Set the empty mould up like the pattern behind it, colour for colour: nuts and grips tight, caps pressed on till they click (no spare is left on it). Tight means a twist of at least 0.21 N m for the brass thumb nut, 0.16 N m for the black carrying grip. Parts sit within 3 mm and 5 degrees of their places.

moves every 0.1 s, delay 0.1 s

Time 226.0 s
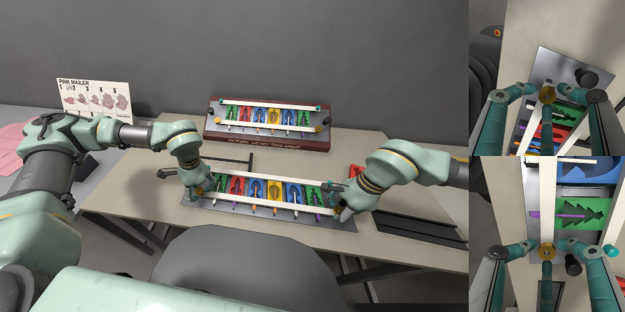C547 R584619302500600500554500584039t500473647i523514647m476514647e638547259 L470619322500600500427500568039t500528646i523486646m476486646e400558321

R500498499500422500500 L500498499500421500500
R500499499500435500500 L499499498500434500500
R500499499500458500500 L499499499500458500500
R499498499500480500500
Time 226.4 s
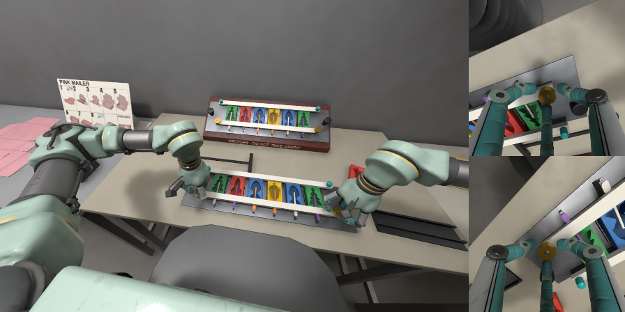C547 R584620302500600500477500597039t500473647i523514647m476514647e638544260 L470620322500600500400500493039t500528646i523486646m476486646e400565320

R499499499 L500499499
L500499499
hold
Rt500505500i496498500m504498500 Lt500496500i498502500m503502500
R499498499500501500500t500509500i493496500m507495500 L499499499500501500500t500489500i491506500m510505500
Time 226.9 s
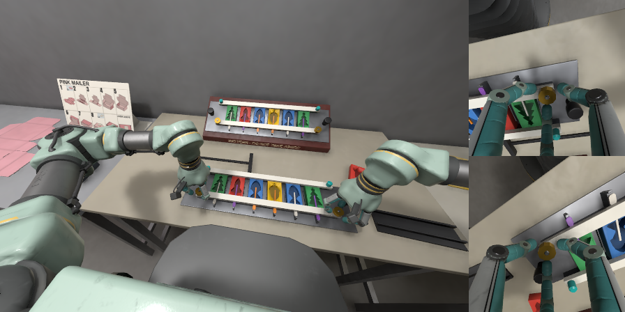C547 R584620302500600500466500594039t500473647i523514647m476514647e638543260 L470620322500600500401500483039t500528646i523486646m476486646e400567320

R499498499500503500500t500505498i494497498m506496498 L499499499500503499500t500496500i498502500m503501500
R499499499500505500500t500503500i498498500m502499500 L499499499500504499500t500495498i494504498m507504497
R500499499500507500500t500501500i499499500m501499500 L500499499500507500500t500492496i490506495m511507494
R500499499500515500500t500508498i492495497m509495497 L500499499500515500500t500486493i483509491m518510490
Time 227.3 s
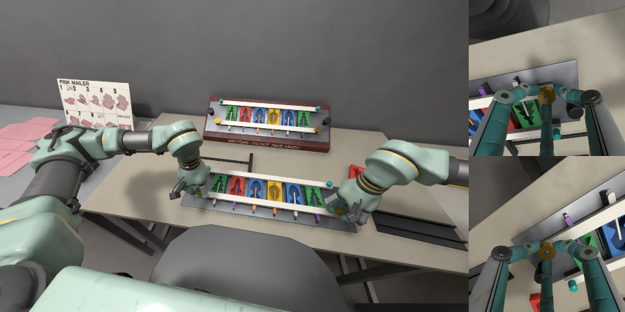C547 R584620302500600500469500595027t500479646i518511646m481511646e638544260 L470620322500600500401500486027t500521646i518490646m481489646e400567320

R500499499500526500500t500513494i485491492m516491492 L500498499501526500500i485508492
R499499499500544500500t500516492i481490489m518489489 L500498499501544500500t500492497i492505496m511505495
R499498499500560500500t500513494i484492492m514491492 L500498499500560500500
R499498499500570500500t500510496i487494494m511493495 L500498499500570500500
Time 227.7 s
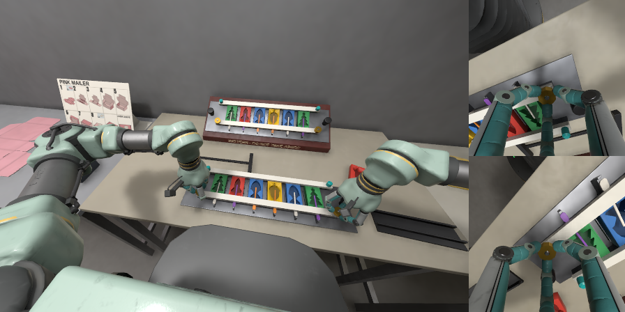C547 R584620302500600500493500600023t500481646i517509646m483510646e638545260 L470620322500600500401500511023t500520646i516491645m482491645e400565320

R499498500500575500500t500511495i486492493m513493493 L500498499500575500500
R499498500500576500500t500513494i484491491m515491492 L500499499500576500500t500490495i490506495m513506494e501477503
R499498500500577499500t500514493i482490490m517490490 L500499499500577500500t500488495i488507494m515507493
R500498500500576499500 L500498499500577500500t500487494i486508492m516508492
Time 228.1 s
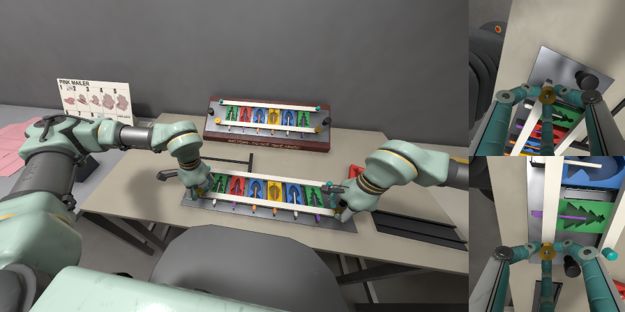C547 R584620302500600500567501574023t500481646i517510646m483510646e638549259 L470620322500600500438500579024t500521646i517491645m482491645e400558321

R500498500500576499500 L500498499500577500500
R500498500501577500500 L500498498500576500500
R500498500501577500500 L500498498500576500500
R500498499501577500500 L500498498500576500500
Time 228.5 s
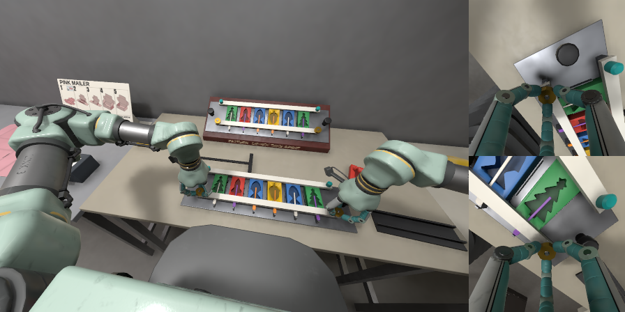C547 R584621302500600499600500499023t500481646i517510646m483509646e639553259 L470621322500600500519500598023t500520646i517491645m483491645e401552322

R500498499500577500500 L500498498500577500500e503478501
R500498499500577500500e499508501 L500498498500577500500
R500498499500577500500 L500498498500577500500
R500498499500576499500 L500498498500577500500
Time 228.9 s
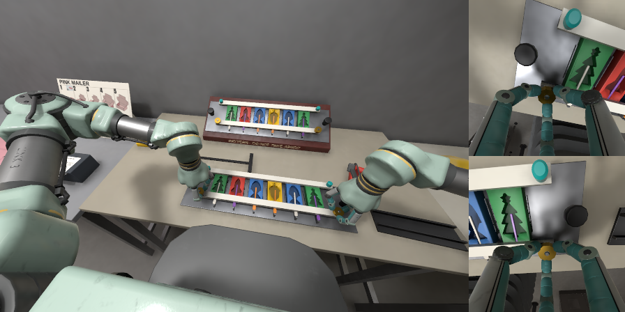C547 R584620302500600500564500423023t500481646i517510646m483509646e639557258 L470620322500600500587500550023t500520646i517491645m483491645e402544322

R500498499500576499500 L500498499500577500500
R500498499500576500500i483489490m518491490 L500498498500576500500
R500498499500577500500 L499498499500576500500
R500498499500577500500 L499498498500576500500i485510491m515507492
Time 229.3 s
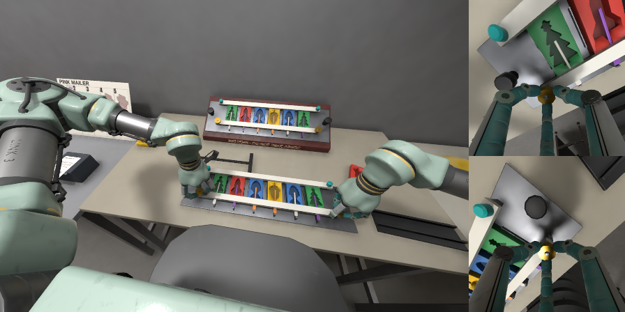C547 R584620302500600500485500401023t500481646i517510646m483510646e639560258 L470620322500600500594500467023t500520645i517490645m483491645e404539322

R500498499500577500500t500509496i488493494m512494494 L499498499500577500500t500490495i487509492m513506493e507480500
R500498499500577500500t500511495i485492492m513492493 L500498498500577500500t500492496i489509494m512504495
R500498498500577500500t500509496i486494493m510492494 L500498499500577500500t500493497i492509495m511502496
R500498498500577500500t500511495i483494492m510489494 L500498499500577500500t500492497i491512494m514501495
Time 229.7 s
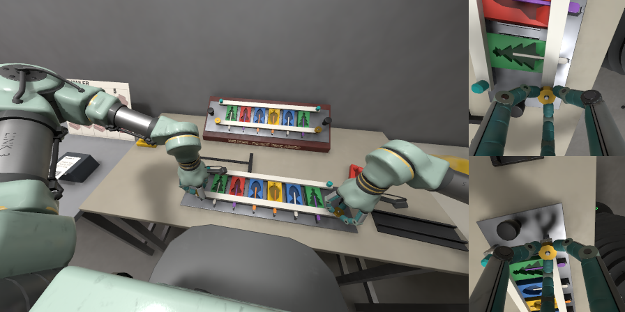C547 R584620302500600500415500447023t500481646i519508646m485512646e638564257 L470620322500600500537500407023t500519645i516488645m481493645e406533322

R499498499500577500500t500509496i484499494m507488495 L500498499500577500500t500491496i490515492m518500493
R499498500500577500500t500510496i482502494m508484494 L500498499500577500500t500489495i490519491m521499492
R499498500500573500500t500512494i480503492m508480492 L499499498500573500500i493520492e511483500
R499498500500553500500t500513494i477505491m509477491 L499499498500554500500i495523492m520499492
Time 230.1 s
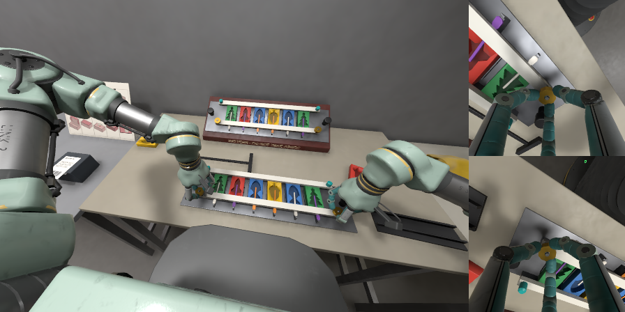C547 R584620302500600500404500529023t500481646i519501645m488516645e637570257 L470620322500600500455500411023t500520645i511484644m481494645e408527322

R499498500500530500500i476507491m506475491 L500498497500531500500i496525491m517497493
Rt501514494i478511493m505472491 Li495525491m518494493
Rt501514493i479512493 Lm520493493
hold
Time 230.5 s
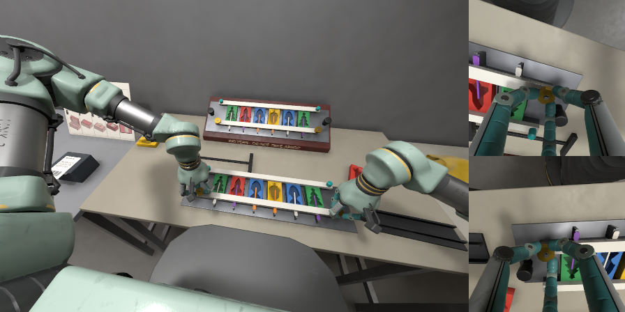C547 R584620302500600499427500568021t500481646i515503644m489517645e637573257 L470620322500600500420500440022t500518645i514486645m481497645e410524322

Lm521492493
Rt500508497i492500497m506489496 L501498498t500495498i495511496m510497497
R502497501t500500501i500499500m500499500 Lt500499500i499500500m500501500
Rt500499500i501500500m498500500 L501497498t500502500i501500500m499499500
R502497501501501500500t500498499i501501499m496500500 Lt500503500i503500500m498498500
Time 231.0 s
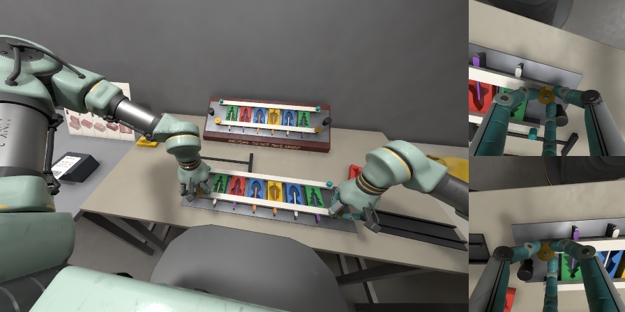C547 R584620302500600499428500569024t500479647i517505645m490518645e637573257 L470620322500600500419500441025t500519646i514484645m480498645e411524322

R501493500t500497499i501502499m495501500 L500493499t500504500i504499500m498496500
R501486500t500492500i506506500m491501501 L500487499t500508500i509497500m494492500
R500474499t500487500i512512501m485502501 L500477499t500512501i512497502m489489501
R499462499i512511501m486500501 L499467499t500510501i511498502m492489501
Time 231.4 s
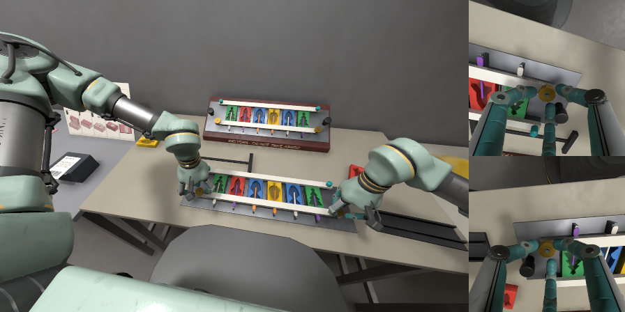C547 R584618302500600500428500570035t500473646i522509645m482519646e637572257 L470618322500600500419500441037t500526646i520483645m475492645e410523321

R504449496t500494500i507506501 L494455499500498500500t500506501i508500501m496493501
R513437493m495499500 L486443500500493500500t500503500
R527441488m498499500 L471443501500484500500
R540458482 L452455503500474500500m500499500
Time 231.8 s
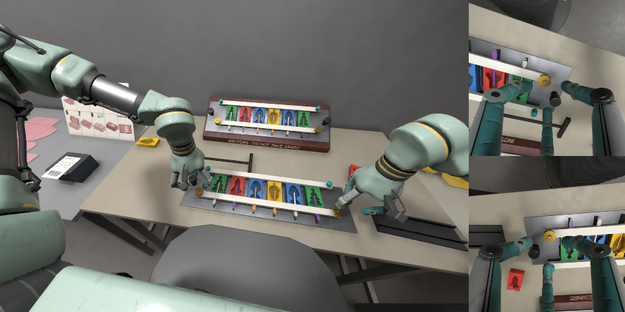C547 R587602301500600500428499569055t500465646i531518646m470519646e638564258 L468603322500600500421500438054t500535647i530482646m469483646e406515316

R540478482 L435472504500465500500e435514455
R527491487 L425487505500459500500e430534453
L425495506500459500500e436543455
L430499506500461500500e449542458
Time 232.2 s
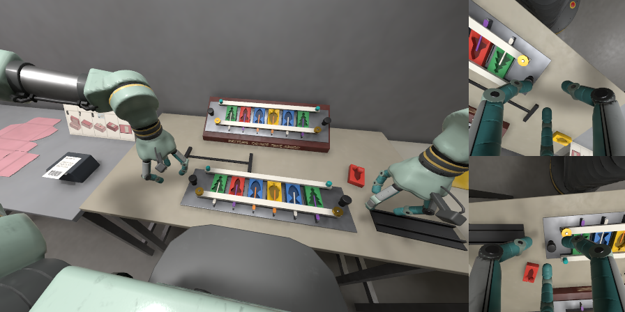C547 R598594297499600500428499569055t500465646i531518646m470518646e642556247 L448594324501600500450501413055t500535646i530482646m469482647e386516302

L446500504500470501500e464532467
L468500502500482501500
L486500500500492501500
hold
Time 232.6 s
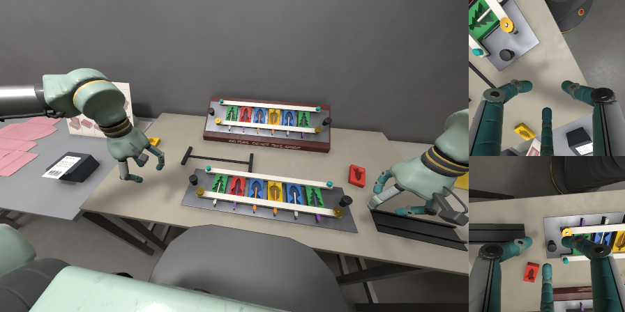C547 R599594297500600500428500569055t500465646i531518646m470518646e643556246 L432594326501600500479500402055t500535646i530482646m469482647e373528289

hold
L500499499
hold
hold
hold
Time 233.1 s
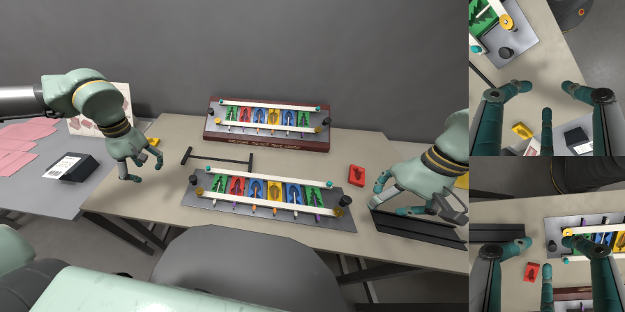C547 R599594297500600500428500569055t500465646i531518646m470518646e643556246 L431594326500600500480500402055t500535646i530482646m469482647e372528289

hold
hold
hold
hold
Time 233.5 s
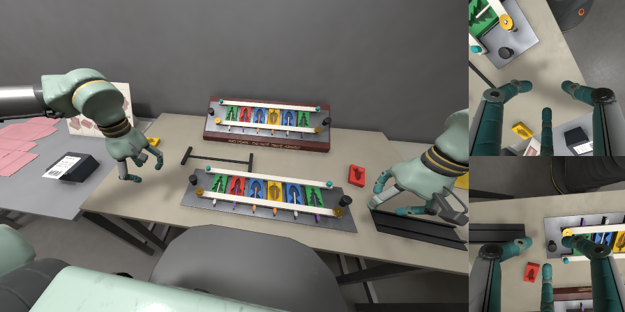C547 R599594297500600500428500569055t500465646i531518646m470518646e643556246 L431594326500600500480500402055t500535646i530482646m469482647e372528289

hold
hold
hold
hold
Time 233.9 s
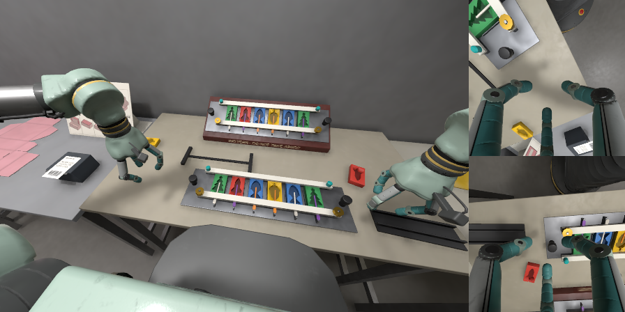C547 R599594297500600500428500569055t500465646i531518646m470518646e643556246 L431594326500600500480500402055t500535646i530482646m469482647e372528289

done
